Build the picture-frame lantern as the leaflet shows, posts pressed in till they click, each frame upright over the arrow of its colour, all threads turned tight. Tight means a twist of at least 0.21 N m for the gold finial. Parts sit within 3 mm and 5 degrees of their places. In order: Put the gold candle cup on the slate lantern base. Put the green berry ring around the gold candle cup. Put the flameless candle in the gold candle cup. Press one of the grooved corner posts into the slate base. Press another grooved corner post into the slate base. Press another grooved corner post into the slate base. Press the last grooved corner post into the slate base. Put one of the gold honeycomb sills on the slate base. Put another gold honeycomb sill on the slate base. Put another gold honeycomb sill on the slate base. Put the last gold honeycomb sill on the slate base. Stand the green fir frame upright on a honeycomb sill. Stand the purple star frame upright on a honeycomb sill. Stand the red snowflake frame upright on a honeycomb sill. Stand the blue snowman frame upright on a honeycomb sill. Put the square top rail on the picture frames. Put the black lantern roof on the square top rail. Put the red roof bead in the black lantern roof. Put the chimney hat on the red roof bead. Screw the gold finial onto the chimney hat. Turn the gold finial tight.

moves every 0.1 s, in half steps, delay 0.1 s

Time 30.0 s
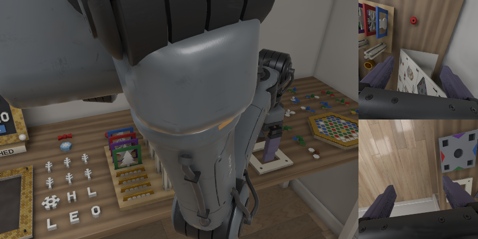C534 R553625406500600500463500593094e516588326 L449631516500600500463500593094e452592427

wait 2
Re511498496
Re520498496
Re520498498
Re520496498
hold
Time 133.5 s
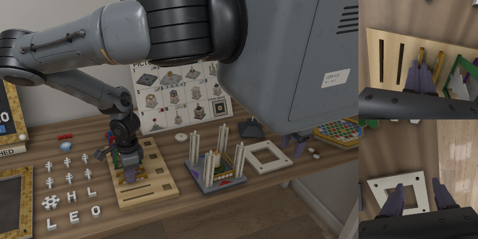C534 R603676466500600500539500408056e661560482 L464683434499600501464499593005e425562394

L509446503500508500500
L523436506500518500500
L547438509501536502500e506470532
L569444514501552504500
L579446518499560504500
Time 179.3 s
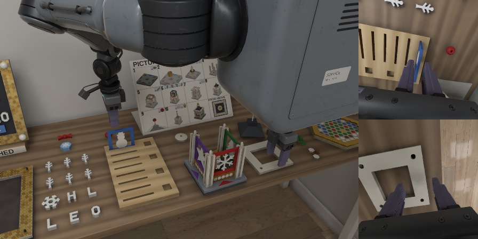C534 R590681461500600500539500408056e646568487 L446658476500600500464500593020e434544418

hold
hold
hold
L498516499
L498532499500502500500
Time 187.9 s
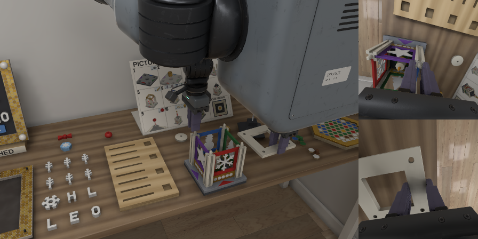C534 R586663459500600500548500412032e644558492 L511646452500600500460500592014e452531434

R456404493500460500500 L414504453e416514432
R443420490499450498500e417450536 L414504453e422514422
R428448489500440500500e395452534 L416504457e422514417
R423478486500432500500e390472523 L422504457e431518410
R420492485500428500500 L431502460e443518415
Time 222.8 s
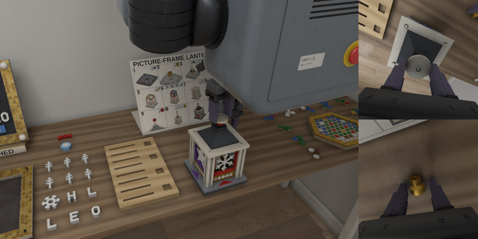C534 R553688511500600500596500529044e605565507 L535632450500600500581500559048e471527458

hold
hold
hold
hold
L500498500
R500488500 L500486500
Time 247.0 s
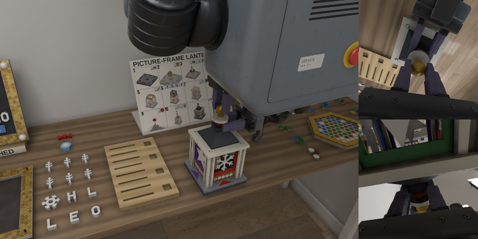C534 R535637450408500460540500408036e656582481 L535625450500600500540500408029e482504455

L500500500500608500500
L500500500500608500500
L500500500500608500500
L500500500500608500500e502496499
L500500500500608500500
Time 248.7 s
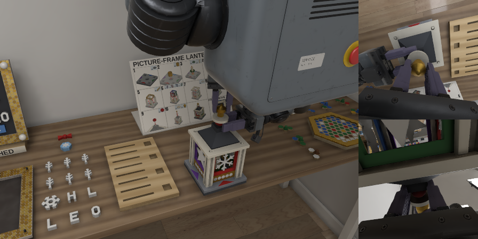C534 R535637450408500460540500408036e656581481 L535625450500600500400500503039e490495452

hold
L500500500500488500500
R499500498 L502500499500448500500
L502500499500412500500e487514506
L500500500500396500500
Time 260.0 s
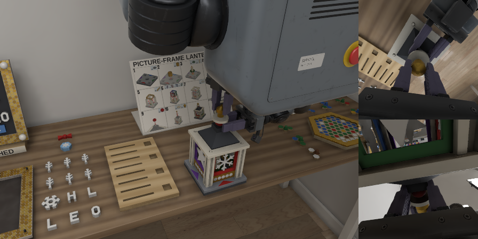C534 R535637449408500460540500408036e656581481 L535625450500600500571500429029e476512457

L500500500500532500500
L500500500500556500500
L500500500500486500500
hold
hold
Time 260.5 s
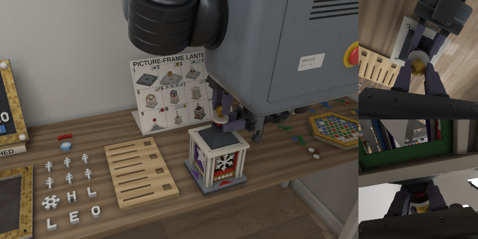C534 R535637449408500460540500408036e656581481 L535625450500600500566500425029e476512456

hold
hold
L500500500500528500500
L500500500500554500500
L500500500500562500500e510480497
L500500500500564500500
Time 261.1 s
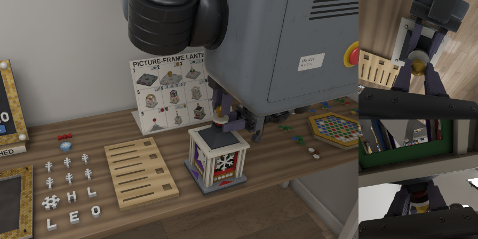C534 R535637449408500460539500408036e656582481 L535625450500600500545500410029e477509456

L500500500500564500500
L500500500500562500500
L500500500500564500500
L500500500500564500500
L500500500500566500500
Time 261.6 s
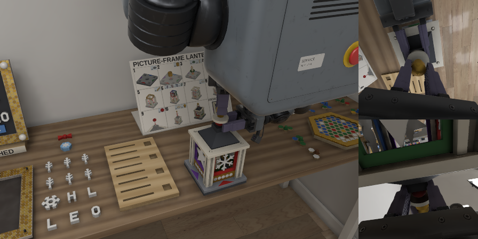C534 R535637450408500461539500408036e656582480 L535625450500600500486500401029e480506456

L500500500500566500500e513482496
L502500499500564500500
L500500500500560500500
L500500500500538500500
hold
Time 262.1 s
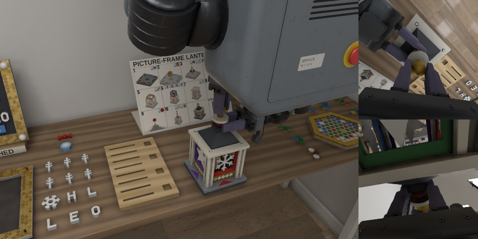C534 R535637450408500461539500408036e656582480 L535625450500600500436500424029e483503455

L500500500500504500500
hold
L500500500500502500517
hold
hold
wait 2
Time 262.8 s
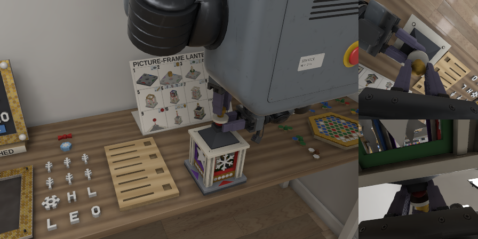C534 R535637449408500461539500408036e656582481 L535625450500600500434500425037e483503455

hold
hold
hold
R500500500500500500523
hold
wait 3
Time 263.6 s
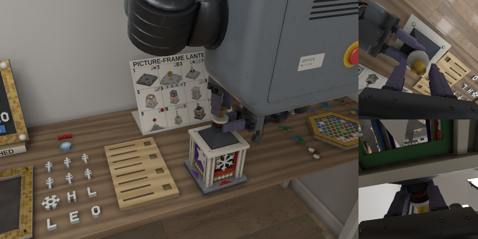C534 R535637449408500460540500408045e656582481 L535625450500600500433500426046e483503455

hold
hold
hold
R512500507 L500482500
R536500516 L500450500
R558502524 L486430502
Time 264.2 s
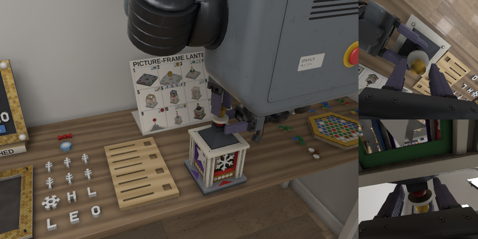C534 R536637450408500460540500408059e656581481 L535624450500600500433500426046e482501454

R569506527 L462428505
R572512530 L436444509e428452451
R572520530 L414472514e420470451
R565524528 L410490515e421486455
R553524523 L420496512e434494462
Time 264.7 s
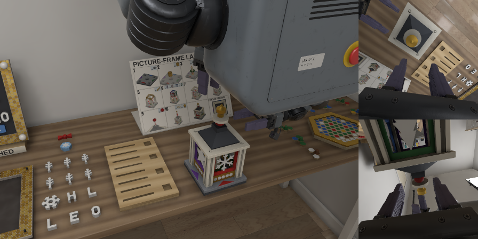C534 R556641459408500460540500408059e666572478 L519608452500600500433500426046e462489440

R536518514 L444498509e456496474
R514508506 L476500503e482498489
Le498500499
R500500500
hold
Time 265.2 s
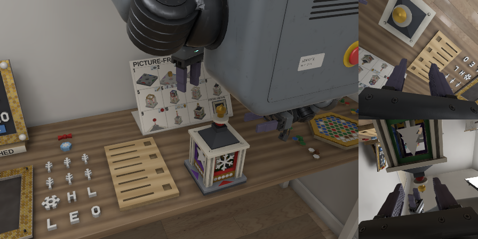C534 R562644461408500460540500408059e667572477 L510608453500600500433500426046e456488436

hold
hold
hold
hold
hold
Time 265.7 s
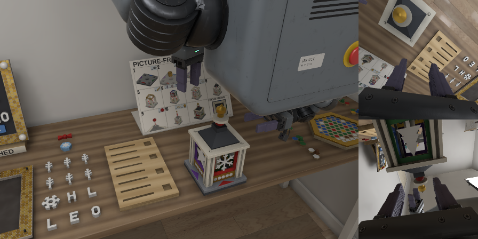C534 R562644461408500460540500408059e667572477 L510608453500600500433500426046e457488436

hold
hold
hold
hold
hold
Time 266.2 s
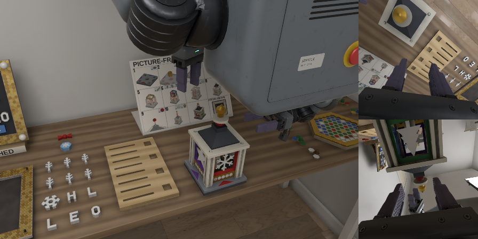C534 R562644461408500460540500408059e667572477 L510608453500600500433500426046e457488436

done
